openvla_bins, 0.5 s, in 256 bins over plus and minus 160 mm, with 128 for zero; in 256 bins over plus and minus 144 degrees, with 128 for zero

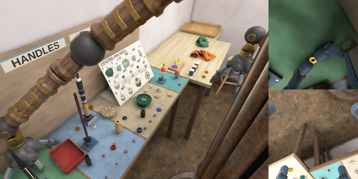R 559 -31 955, 0 78 63, -95 -19 24, 195, tips 0 -110 179, 109 0 179, 0 109 179, -109 0 179. L -460 354 778, 0 78 63, -89 -29 36, 11, tips 0 16 161, 140 0 162, 0 -15 161, -141 0 162. Base. Camera 764, 0 -78 -63

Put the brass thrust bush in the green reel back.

128 128 128 128 128 128 255 128 128 128 128 128 128 128 128 128 128 128 128 128 126 127 128 128 128 0 128 128 128 123 128 132 128 128 128 134 128 132 128 128 128
